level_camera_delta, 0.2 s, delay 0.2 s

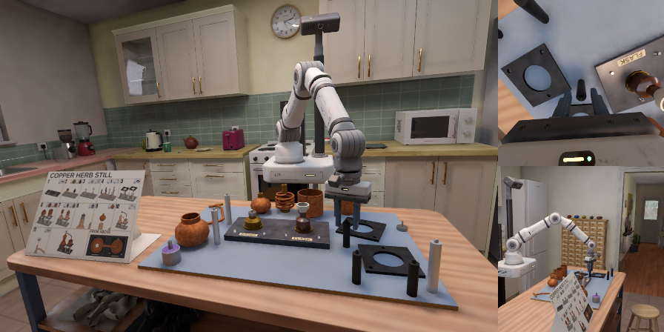R 254 319 660, 0 100 0, -81 0 59, 36. Base. Camera 402, -1 20 98, 100 7 0

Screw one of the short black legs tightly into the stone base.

R500517500500500500500 B500500500
